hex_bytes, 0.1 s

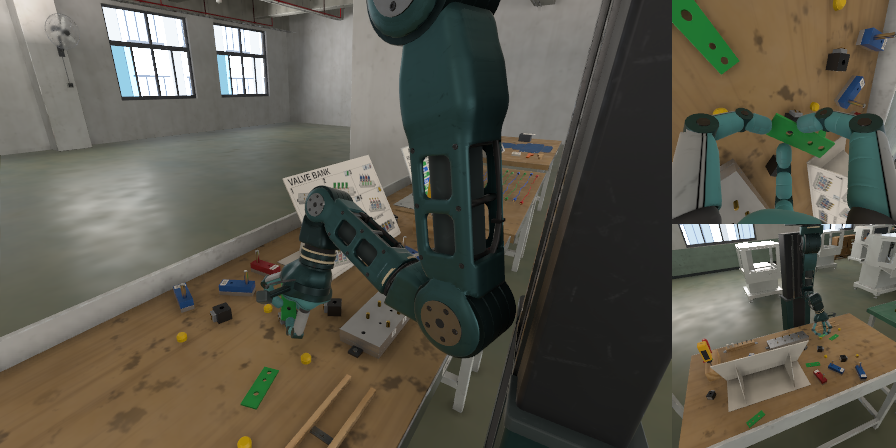R -91 416 552, -39 85 35, -11 -42 90, 33, tips 0 -24 135, 22 13 137, -22 13 137. Base. Camera 493, 0 38 93, 100 -1 0

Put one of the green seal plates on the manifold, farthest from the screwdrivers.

7828397D983075EA4EDFE800800800800800800800800800800800800
